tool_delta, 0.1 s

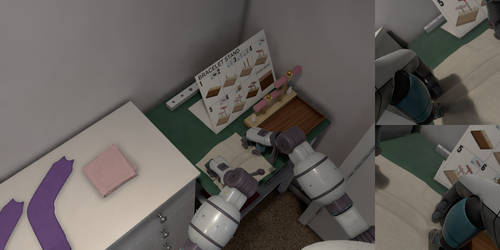R 275 1342 765, -6 100 7, -68 -9 73, 19, tips 22 38 153, 30 78 155, 6 78 155. L 127 1343 632, -6 100 7, 57 9 -82, 16, tips 21 -42 152, 30 -78 154, 6 -78 155. Base. Camera 1364, 0 83 55, 100 0 0

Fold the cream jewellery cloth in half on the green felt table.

R500505505500500500499t500501500i500500500 L499496504500500500503t501502501i500500500m500500500
